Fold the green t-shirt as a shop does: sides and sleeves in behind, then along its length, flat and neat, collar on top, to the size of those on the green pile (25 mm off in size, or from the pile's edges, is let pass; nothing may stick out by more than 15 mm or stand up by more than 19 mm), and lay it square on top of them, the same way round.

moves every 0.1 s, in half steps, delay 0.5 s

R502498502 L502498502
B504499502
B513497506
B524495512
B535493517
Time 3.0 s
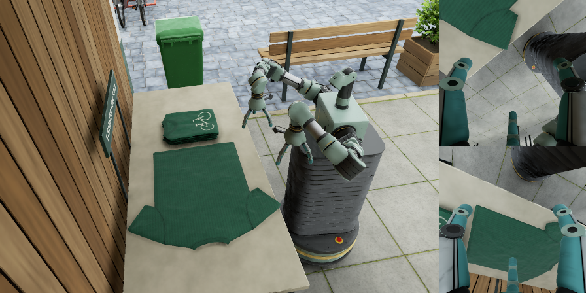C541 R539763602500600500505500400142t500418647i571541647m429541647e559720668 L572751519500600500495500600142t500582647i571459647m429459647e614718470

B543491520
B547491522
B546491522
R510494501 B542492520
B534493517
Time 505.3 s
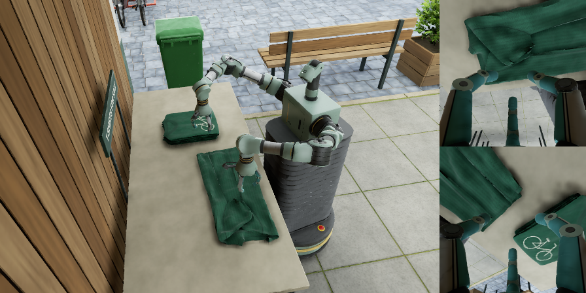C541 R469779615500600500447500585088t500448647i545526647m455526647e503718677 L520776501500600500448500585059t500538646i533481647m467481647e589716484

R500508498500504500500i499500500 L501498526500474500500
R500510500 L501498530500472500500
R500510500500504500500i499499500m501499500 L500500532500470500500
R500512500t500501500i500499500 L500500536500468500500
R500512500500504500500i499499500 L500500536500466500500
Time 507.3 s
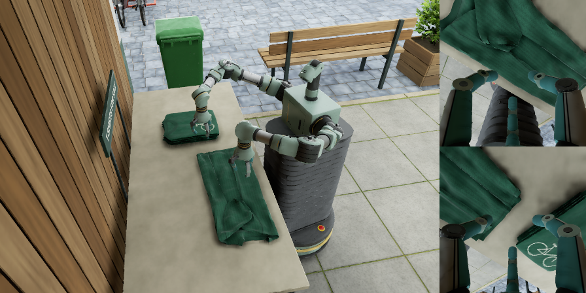C541 R467789614500600501455500589078t500453646i540524647m459523647e501723675 L519779528500600500402500519060t500539646i533481647m467481647e579716490

R500518498500506500500m501499500 L498510570500452500500
R498518498500506500500t500504500i494497500m506497500 L498512570500452500500
R498516498500506500500t500501500i499500500m501500500 L500512572502450500500
R498516498t500501500 L500512572502450500500
R500518498500506500500i501501500m498501500 L502514573500450500500
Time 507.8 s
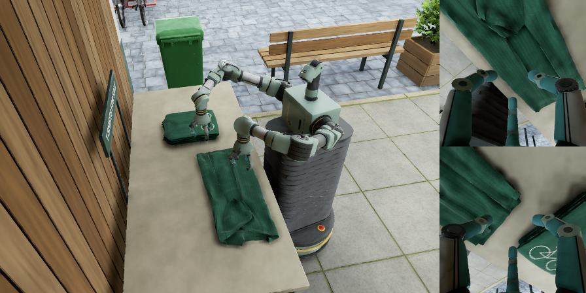C541 R466793613500600500458500591077t500453646i540523646m460523647e500726675 L519781540500600500401500487061t500539646i533481647m467481647e573717494

R500518496m499500500 L500516574500452500500
R498518496500506500500i499499500m501499500 L499520576500452500500
R498516496500506502500t500504500i495497499m506497499 L499522578500452502500
R498516498500506502500t500502500i499499500m501499500 L499524578500452502500
R500516498t500504500i495497500m505497500 L499524578502452500500
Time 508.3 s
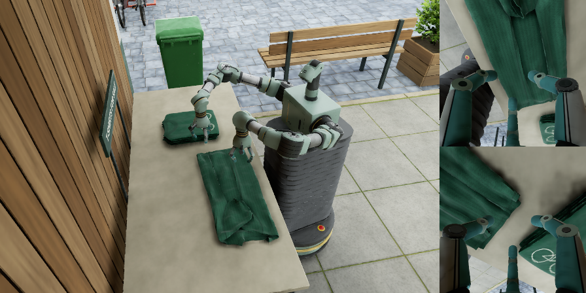C541 R465797613500600500462500592073t500455646i538522646m462522647e499728674 L518784554500600500410500456061t500539646i533481647m467481647e565719500

R500516498500504500500t500500501i501501500m498501500 L499526578502452500500
R498516496500506500500t500499500i501501500 L499528578502454500500
R498516496500506500500t500499500i502501500m498501500 L501530579500454500500
R498516496500506500500 L501530579500456500500e461522562
R500516496t500501500i499499500m501499500 L499530578500456500500
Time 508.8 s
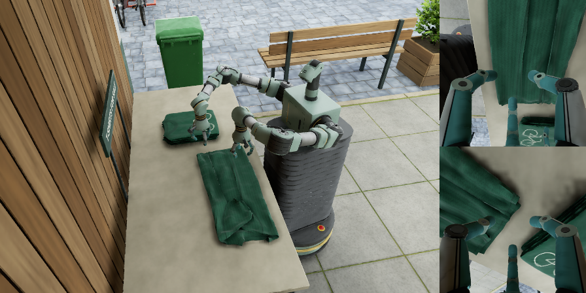C541 R464801612500600500466500594067t500458646i536521646m465520646e498730673 L517788570500600499429499429061t500539646i533481647m467481647e556722510

R500514496500504500500m501500500 L499532576500458500500
R500514496500504500500i499500500 L500532574502460500500
R500512496500504500500t500504499i495497499m505497499 L500532572502460502500
R500512498500504500500t500501500i499500500m501499500 L502530571502462502500
R500512498500504500500 L502530571500464500500
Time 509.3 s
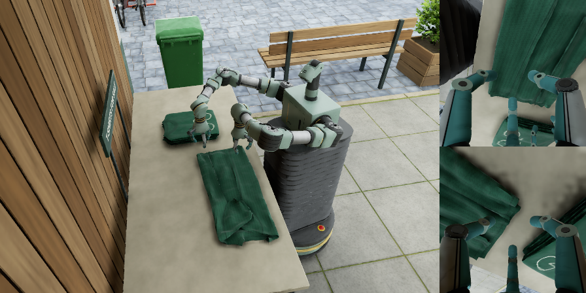C541 R463804611500600500469500595068t500458647i536521646m464521646e497733673 L517794585500600500455500411061t500539646i533481647m467481647e547726521

R500512498500504500500 L500530568500464500500
R500512496500504502500 L501530566500466500500
R500510496500504502500t500501500i499499500m501500500 L499528562500468502500
R500510496500504502500i500500501m500500501 L501526561502470500500
R500508498500504500500m500500501 L502526557502470500500
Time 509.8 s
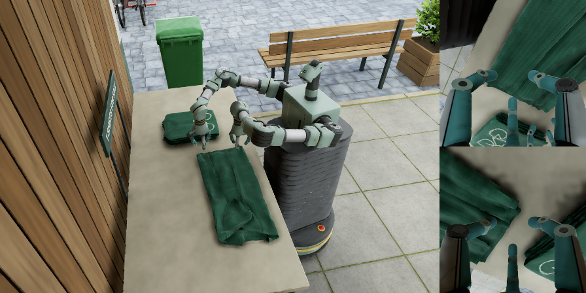C541 R463807611500600500471500596062t500460646i533519646m466519646e497735672 L516801600500600500480500402061t500539646i533481647m467481647e541731533

R500508498m499500500 L500524554502472500500
R500508498m501500500 L500522552500474500500
R502508498500502500500 L501520548500476500500
R502506498 L501518542500478502500
L503514528
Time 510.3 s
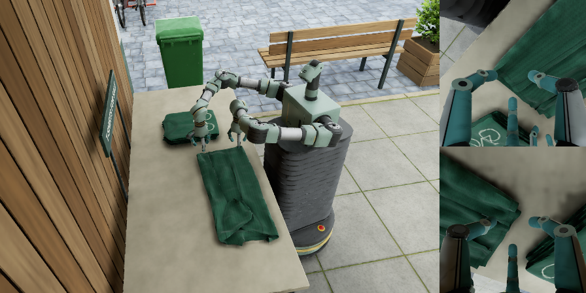C541 R462810610500600500474500597063t500460647i534520647m466520647e496737671 L516807613500600500503500400061t500539646i533481647m467481647e537737546

R502500498500502500500 L502506516
hold
hold
R502496498
hold
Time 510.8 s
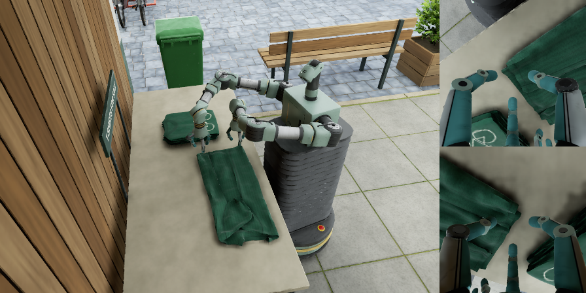C541 R462812610500600500476500597063t500460647i534520647m466520647e496738671 L515812623500600500520500402061t500539646i533481647m467481647e535742555

Rm499500500 Lt500501500i501500500m499500500
R502502498 L502504498
R504510500 L502512498t500501500
R504520500 L502520498m499499500
R504526500t500499500i501500500 L502526498t500501500i501499500
R502530500 L500530500
R504534500m499501500 L500534500t500501500i501499500m499499500
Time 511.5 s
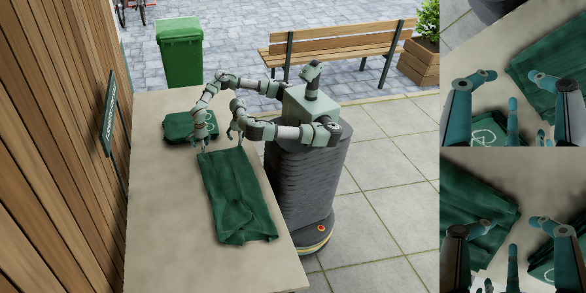C541 R462813610500600500476500597063t500460647i534520647m466520647e496738670 L515812624500600500522500402062t500539646i534481647m466481647e535743557

R504534500t500499500 L500536498t500501500
R504536500t500499500i501501500m498501500 L502536498t500501500i501499500m499499500
R504534500 L502534498t500501500
R502532500t500499500 L500532498t500501500i501499500m499500500
R502528500 L500528498m499500500
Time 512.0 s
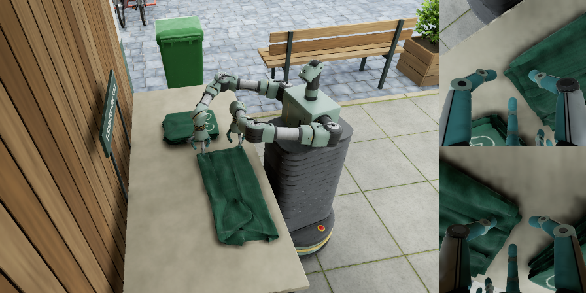C541 R462817610500600500476500597064t500460647i535520647m466520647e496741670 L515817624500600500522500402064t500540646i535480647m465480647e534746557

R502524500 L502524498i501500500
hold
R504506500 L502506500
hold
Ri499499499m501499499 Li499500500m501500500
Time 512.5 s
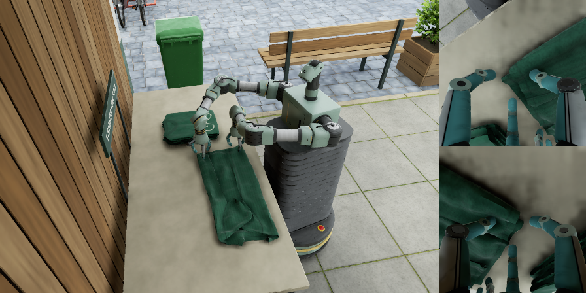C541 R462825610500600500476500597067t500459647i536521647m464521647e495745670 L515825624500600500522500402066t500541646i536479647m464479647e534751558

Rt500504500i494496499m506497499 Lt500496500i493504499m506504499
Rt500502500i499499500m502499500 Lt500498501i498501500m502501500
Rt500505499i493496499m506496499 Lt500493499i492505498m508505498
Rt500503500i499500500m501499500 Lt500497500i499500500m501500500
Rt500505500i494496499m506496499 Lt500496499i495503499m504502499
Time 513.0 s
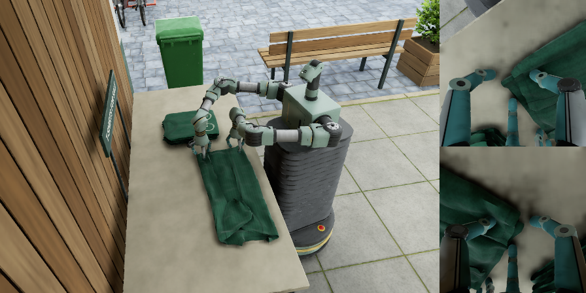C541 R462827611500600499476501597067t500459646i536521647m464521647e495747670 L514827624499600500522500402067t500541646i536479647m464479647e534753558

Rt500512498i486492496m514492496 Lt500491499i490506498m510506498
Rt500516496i481489493m519489493 Lt500487497i485509495m515509495
Rt500514496m515491494 Lt500485496i484509494m516509494
Rt500507499i494497499m506497499 Lt500487497i487507496m513507496
Rt500501502i501501503m499501503 Lt500494500i496502500m504502500
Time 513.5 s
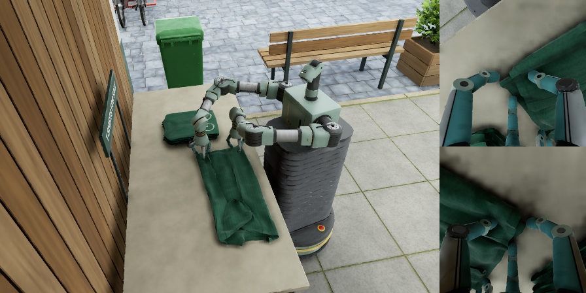C541 R462827610500600499476501597057t500461646i530518646m469518646e495747670 L514827624500600499522499402056t500538646i530482646m470483646e534752559

Rt500499502i504502504m496503504 Lt500499502i502499503m499499503
Rt500499502i504502503m496502503 Lm496498503
Li504498503m496498503
Rt500497502i504502502m496502502 Lt500503501i505498502m495498502
Rt500494502i507504502m493504502 Lt500506502i509495503m492495503
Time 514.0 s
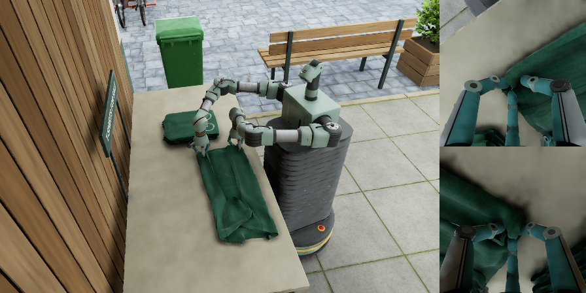C541 R462827611500600499476501597020t500477643i513508641m486508641e495747670 L514827624500600500522500402018t500522643i512493640m488493640e534753558

Rt500492502i509505502m491505502 Lt500509502i511494502m490494502
Rt500492502i508505501 Lm491495502
Rt500492502 Lt500508502
Rt500492502 Lt500507502
Rt500492502 Lt500507502
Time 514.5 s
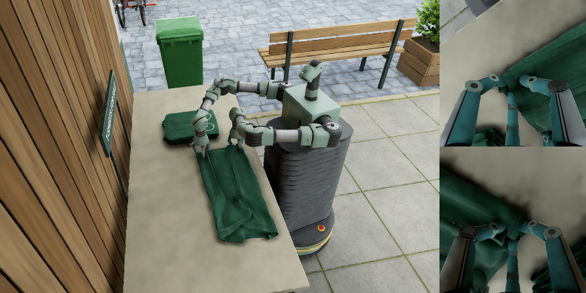C541 R462827611500600499476501597028t500477645i518511645m481511645e495747670 L514827624499600500522500402026t500523644i517490644m483490644e534753558

Rt500496501m501500500 Lt500501502i498501500m502501500
Rt500504500i493496498m507496498 Lt500495499i491505497m509505497
Rt500511497i485491494m515491494 Lt500486496i482510493m519511492
Rt500517494i478487490m521488490 Lt500481493i478513490m523513489
Rt500517493i479488489m520488489 Li483510492
